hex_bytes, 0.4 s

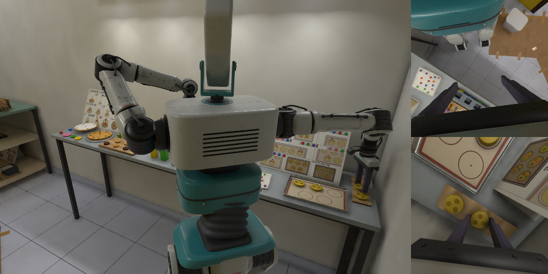R 759 663 1023, 8 100 0, 6 0 100, 54. L -63 444 983, 0 100 0, -96 0 -27, 128. Base. Camera 688, 0 38 93, 100 -1 0

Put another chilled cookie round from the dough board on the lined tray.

7FE7FB7878008008009A2800800800800800800000800800800
